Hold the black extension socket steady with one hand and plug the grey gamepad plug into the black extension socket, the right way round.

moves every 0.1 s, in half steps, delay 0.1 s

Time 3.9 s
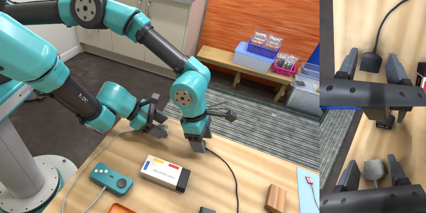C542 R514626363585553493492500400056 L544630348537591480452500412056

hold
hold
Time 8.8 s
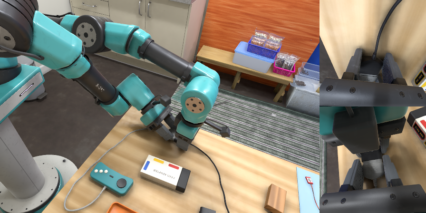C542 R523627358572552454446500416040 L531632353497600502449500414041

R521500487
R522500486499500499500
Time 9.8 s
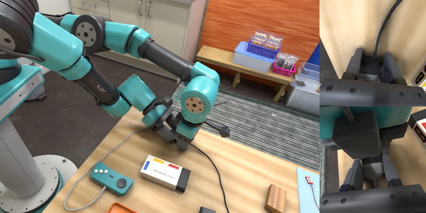C542 R524627357572552454447500416040 L531632353497600502449500414041

hold
R500500500
R501500499500500500516 L501500499500500500515
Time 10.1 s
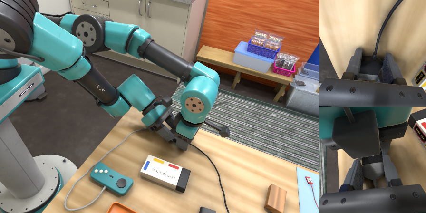C542 R524627358572552454447500415040 L531632353497600502449500414041

hold
hold
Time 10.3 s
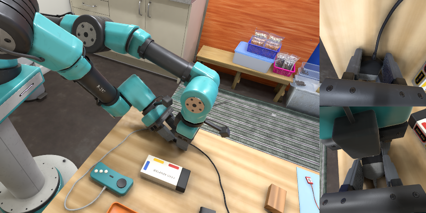C542 R524627357572552454447500415048 L531632353497600502449500414048

hold
R499498501500500500504 L500498500500500500504
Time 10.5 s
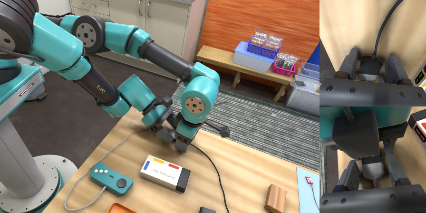C542 R524627357572552454447500415056 L531632353497600502449500414056

R488484508 L500480500
R475466514 L500460503
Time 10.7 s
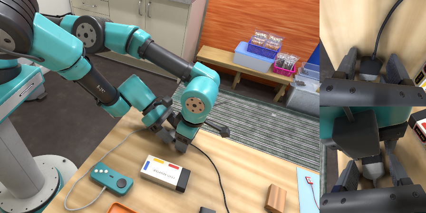C542 R524627358572552454447500415060 L531632353497600502449500414060

R462452515 L505444514
R456448507 L511442528
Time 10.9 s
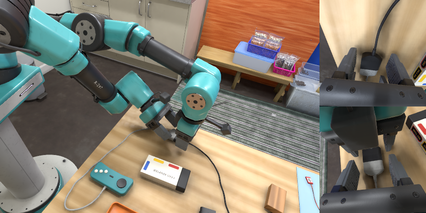C542 R520622359572552454447500415060 L531627353497600502449500414060

R453448502 L515448538
R456454496 L515458540
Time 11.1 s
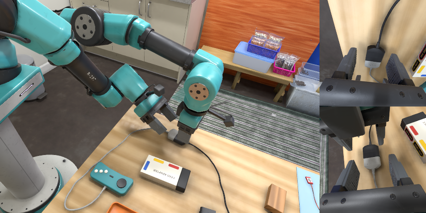C542 R515616360572552455447500415060 L532620357497600502449500414060

R465462494 L512468535
R475470496 L510476526
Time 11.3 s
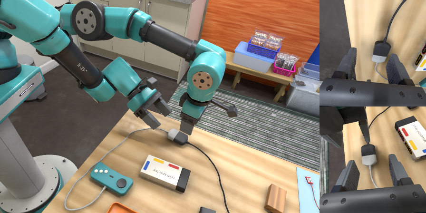C542 R510612359572552455447500415060 L534616361497600502449500414060

R486482499 L506486516
hold
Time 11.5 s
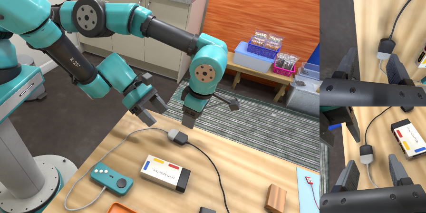C542 R508609359572552455447500415060 L535614364497600502449500414060

hold
hold
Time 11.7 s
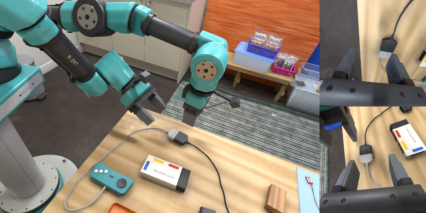C542 R508609359572552454447500415060 L535614364497600502449500414060

hold
hold
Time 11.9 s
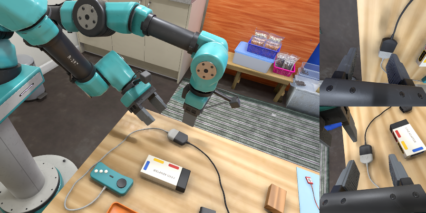C542 R508609359572552454447500415060 L535614364497600502449500414060

hold
hold
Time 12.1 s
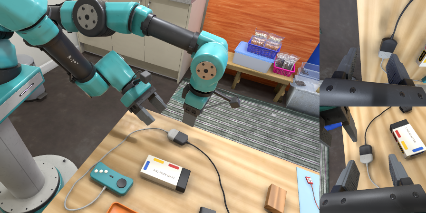C542 R508609359572552454447500415060 L535614364497600502449500414060

hold
hold
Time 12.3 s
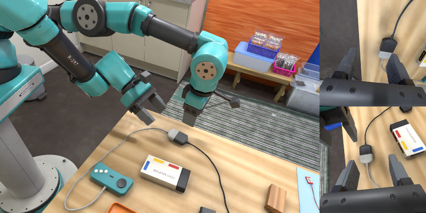C542 R508609359572552454447500415060 L535614364497600502449500414060

done
